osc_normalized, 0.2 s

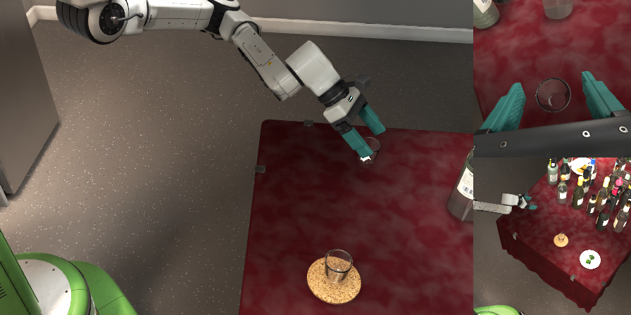R 728 -450 74, 28 -69 -66, -93 -37 0, 78. Camera -22 -909 805, 45 57 -69, 78 -62 0

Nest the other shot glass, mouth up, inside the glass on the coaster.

[0.010, -0.013, -0.072, 0.000, 0.000, 0.000, -0.50]
